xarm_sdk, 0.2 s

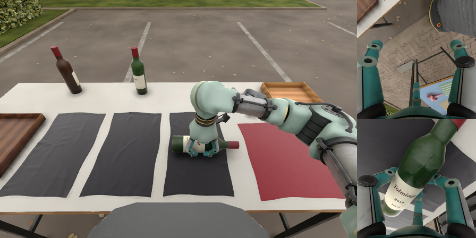R 456 -77 856, 1 0 -100, -100 1 -1, 50, tips 0 -49 146, 17 18 143, -17 17 143. L 62 503 1172, 0 0 -100, 0 -100 0, 142, tips 0 82 147, 71 -41 147, -71 -41 147. Base. Head 0 45. Camera 107 1 1360, 71 0 -71, 0 -100 0
right.set_servo_cartesian([456.4, -76.6, 855.7, -179.6, 0.0, -90.4])
right.set_gripper_position(298)
right.move_thumb(0.0, -49.4, 146.4)
right.move_index(17.5, 17.7, 143.2)
right.move_middle(-17.4, 17.0, 143.5)
left.set_servo_cartesian([61.9, 503.3, 1172.0, 179.9, 0.1, 0.0])
left.set_gripper_position(850)
left.move_thumb(0.0, 82.0, 146.6)
left.move_index(71.1, -41.1, 146.5)
left.move_middle(-71.1, -41.0, 146.5)
base.move(0.0, 0.0, 0.0)
head.move(0.1, 44.9)

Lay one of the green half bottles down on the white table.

right.set_servo_cartesian([456.6, -76.7, 854.8, -179.4, 0.1, -90.4])
right.set_gripper_position(210)
right.move_thumb(0.0, -18.9, 138.6)
right.move_index(10.6, -6.0, 134.3)
right.move_middle(-14.1, -0.9, 138.3)
left.set_servo_cartesian([61.7, 503.4, 1171.9, 180.0, 0.1, 0.0])
base.move(0.1, 0.2, 0.0)
head.move(0.2, 44.9)
